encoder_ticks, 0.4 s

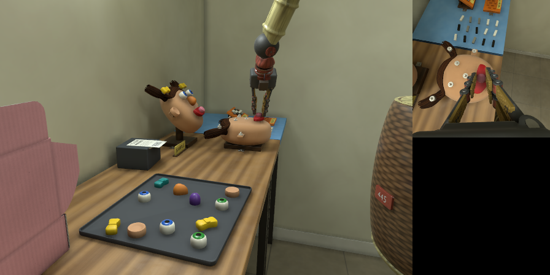R joints 55 36 23 89 -74 19 -75, 366 -638 158, -2 -52 -85, -100 3 1, 23. Torso joints 387. Camera 533 557 360, 3 -97 -26, -100 -4 0
2677,2455,2314,3065,1202,2266,1200,23,387

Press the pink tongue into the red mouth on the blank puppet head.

2677,2458,2310,3066,1208,2265,1193,33,388
